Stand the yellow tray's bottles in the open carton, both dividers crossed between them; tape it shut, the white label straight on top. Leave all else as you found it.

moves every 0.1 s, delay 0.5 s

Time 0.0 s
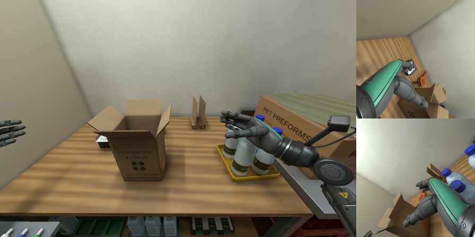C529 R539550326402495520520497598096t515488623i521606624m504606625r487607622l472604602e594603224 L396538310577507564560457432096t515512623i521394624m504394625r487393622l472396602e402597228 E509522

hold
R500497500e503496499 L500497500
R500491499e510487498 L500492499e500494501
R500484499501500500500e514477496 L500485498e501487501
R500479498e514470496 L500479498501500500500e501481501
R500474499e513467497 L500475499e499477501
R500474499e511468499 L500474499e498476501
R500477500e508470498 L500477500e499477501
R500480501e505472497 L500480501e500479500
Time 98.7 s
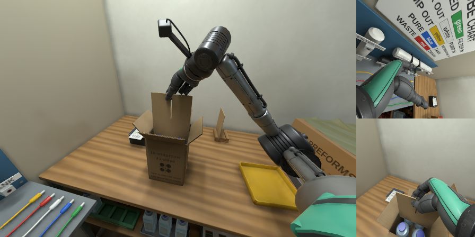C527 R496533350449584520516486598000t514541624i522553625m504552625r490543556l478542551e580553315 L374540221528507596587457478096t515512623i521394624m504394625r487393622l472396602e424600170 E475522

R500507500
hold
hold
hold
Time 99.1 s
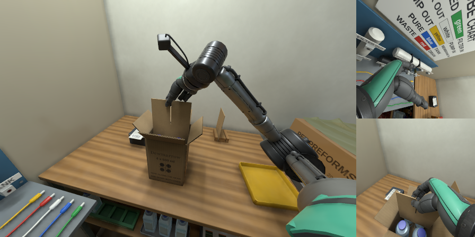C527 R495539350449584521516486598000t514541624i522553625m504552625r490543556l478542551e582556314 L374540221528507596587457478096t515512623i521394624m504394625r487393622l472396602e424600170 E475522

hold
R500516500e511504494
R500534500t500527487
R501543500
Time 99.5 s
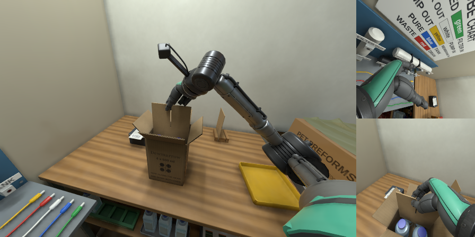C527 R495542350449584520516486598000t514541624i522553625m504552625r490543556l478542551e584558313 L374540221528507596587457478096t515512623i521394624m504394625r487393622l472396602e424600170 E475522

R501542500
R500542500
R500541500
R500534500
R500526500
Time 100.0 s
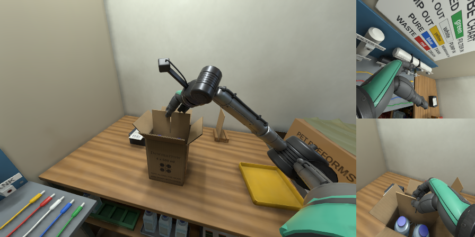C527 R495551350449584520516486598000t514541624i522553625m504552625r490543556l478542551e587560311 L374540221528507596587457478096t515512623i521394624m504394625r487393622l472396602e424600170 E475522

R500519500
R501513500e505500497
R501508501e504497499
Re502499499
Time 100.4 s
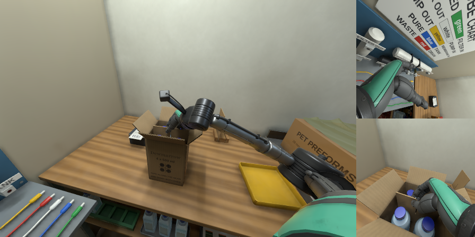C527 R495569350449584520516486598000t514541624i522553625m504552625r490543556l478542551e594565305 L374540221528507596587457478096t515512623i521394624m504394625r487393622l472396602e424600170 E475522

hold
R501501503500500501500
hold
hold
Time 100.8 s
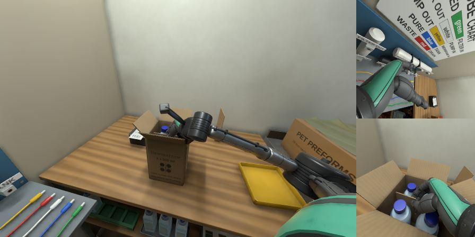C527 R495576350449584521516486598000t514541624i522553625m504552625r490543555l478542550e596567303 L374540221528507596587457478096t515512623i521394624m504394625r487393622l472396602e424600170 E475522

Rt500520491i499489495m501488493
Rt500507498i500496499m501496498
R500501502t500499500i500501500m499500500
Rt499499500i499502500m497501500
